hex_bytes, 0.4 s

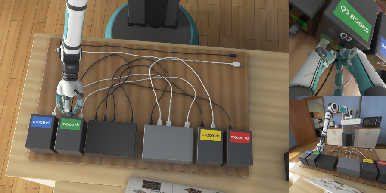R -296 1346 377, -10 69 -72, -93 19 31, 6, tips 0 -10 144, 8 -3 143, 5 7 143, -4 13 145, -11 -8 145. Base. Camera 1412, 0 95 31, 100 0 0

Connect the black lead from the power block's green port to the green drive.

81A7F881B800800800FFF800800800800800800800800800800800800800800800800800800
